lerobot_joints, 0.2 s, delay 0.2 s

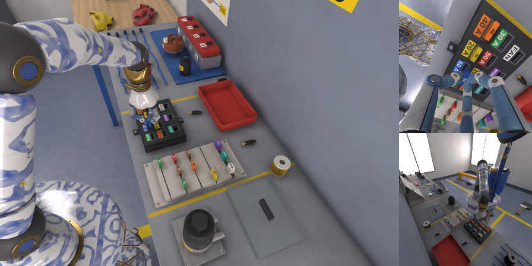R joints -46 23 12 103 -7 54 49, 315 371 77, 3 0 -100, 97 23 3, 3, tips 0 -10 145, 5 8 142, -4 8 143. Torso joints 477. Camera 384 -188 677, 13 62 -77, 99 -14 5
{"j1.pos": -46.1, "j2.pos": 22.6, "j3.pos": 12.5, "j4.pos": 103.2, "j5.pos": -7.4, "j6.pos": 54.1, "j7.pos": 48.6, "grip.pos": 2, "thumb_x.pos": 0.0, "thumb_y.pos": -10.5, "thumb_z.pos": 145.0, "index_x.pos": 4.9, "index_y.pos": 7.7, "index_z.pos": 141.9, "middle_x.pos": -4.3, "middle_y.pos": 7.7, "middle_z.pos": 142.6, "t1.pos": 477.1}

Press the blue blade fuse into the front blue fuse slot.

{"j1.pos": -46.4, "j2.pos": 23.5, "j3.pos": 12.3, "j4.pos": 103.8, "j5.pos": -7.7, "j6.pos": 52.6, "j7.pos": 49.1, "grip.pos": 37, "thumb_x.pos": 0.0, "thumb_y.pos": 29.9, "thumb_z.pos": 108.6, "index_x.pos": -31.2, "index_y.pos": -18.0, "index_z.pos": 93.7, "middle_x.pos": 32.1, "middle_y.pos": -19.0, "middle_z.pos": 92.0, "t1.pos": 477.1}
